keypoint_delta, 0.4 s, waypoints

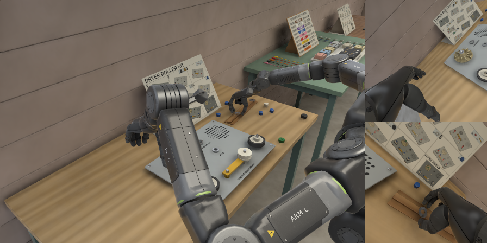R 277 747 1312, 0 100 0, -81 0 59, 37, tips 15 21 124, 24 73 125, 6 72 125, -10 40 66, -21 39 59. L -79 470 618, 0 100 0, 58 0 -82, 96, tips 15 12 123, 21 -106 124, 4 -106 125, -13 -107 122, -28 -104 102. Base. Camera 774, 0 52 85, 100 1 0

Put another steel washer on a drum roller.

R500506500491500506509500493t500505500i500495500m500492500r500500499l500500500 L500500500500500500500500500 B500500500
